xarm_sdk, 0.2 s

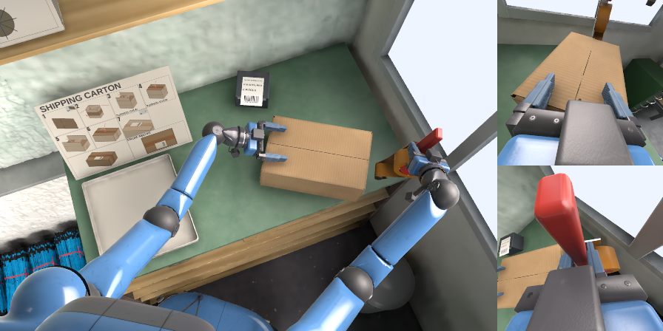R 773 -443 255, 78 20 -59, 12 -98 -17, 26. L 718 -58 146, 29 -91 -31, -95 -30 0, 94. Base. Camera 134 -137 1416, 35 12 -93, 31 -95 0
right.set_servo_cartesian([772.7, -443.5, 255.0, -163.9, -52.0, -5.8])
right.set_gripper_position(238)
left.set_servo_cartesian([718.2, -58.3, 146.4, 179.7, -72.0, -72.0])
left.set_gripper_position(846)
base.move(0.0, 0.0, 0.0)

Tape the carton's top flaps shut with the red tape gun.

right.set_servo_cartesian([774.3, -442.6, 255.0, -164.0, -51.9, -5.8])
right.set_gripper_position(0)
left.set_servo_cartesian([717.8, -57.7, 135.8, 178.0, -70.8, -70.4])
